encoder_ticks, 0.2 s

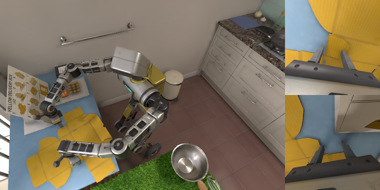R joints 85 32 -98 67 90 -79 36, 554 -222 16, 0 -1 -100, -2 -100 1, 55. L joints 85 13 -96 58 89 -81 44, 559 82 22, 0 0 -100, -1 -100 0, 55. Torso joints 348. Base. Camera 438 530 1057, -38 -46 -80, -80 61 3
3020,2418,935,2809,3074,1146,2454,55,3013,2195,959,2703,3066,1124,2550,55,348,0,0,2048

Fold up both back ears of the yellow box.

3036,2416,945,2818,3083,1126,2461,56,3008,2189,955,2695,3063,1128,2549,56,347,0,0,2048
